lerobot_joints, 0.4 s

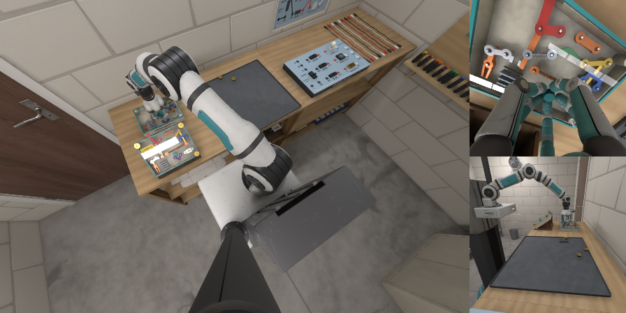R joints -21 58 70 -1 50 137, 694 239 57, 4 0 -100, -43 -90 -2, 21, tips 0 -16 145, 18 -7 146, 13 17 145, -11 14 146, -14 -5 145. Torso joints 765. Base. Camera -8 160 824, 31 -19 -93, -51 -86 0
{"j1.pos": -20.8, "j2.pos": 57.9, "j3.pos": 69.6, "j4.pos": -0.8, "j5.pos": 49.9, "j6.pos": 137.1, "grip.pos": 14, "thumb_x.pos": 0.0, "thumb_y.pos": -16.4, "thumb_z.pos": 145.3, "index_x.pos": 18.3, "index_y.pos": -6.5, "index_z.pos": 145.7, "middle_x.pos": 12.9, "middle_y.pos": 17.2, "middle_z.pos": 145.2, "ring_x.pos": -11.3, "ring_y.pos": 14.3, "ring_z.pos": 145.5, "little_x.pos": -14.5, "little_y.pos": -5.2, "little_z.pos": 145.3, "t1.pos": 764.6, "forward.pos": 0.0, "left.pos": 0.0, "turn_left.pos": 0.0}

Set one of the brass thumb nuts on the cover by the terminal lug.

{"j1.pos": -20.9, "j2.pos": 57.4, "j3.pos": 69.8, "j4.pos": -0.8, "j5.pos": 50.2, "j6.pos": 137.1, "grip.pos": 15, "thumb_x.pos": 0.0, "thumb_y.pos": -19.6, "thumb_z.pos": 146.6, "index_x.pos": 18.2, "index_y.pos": -6.6, "index_z.pos": 145.9, "middle_x.pos": 12.9, "middle_y.pos": 17.2, "middle_z.pos": 146.2, "ring_x.pos": -11.8, "ring_y.pos": 16.1, "ring_z.pos": 145.9, "little_x.pos": -18.2, "little_y.pos": -6.3, "little_z.pos": 146.4, "t1.pos": 764.6, "forward.pos": 0.0, "left.pos": 0.0, "turn_left.pos": 0.0}
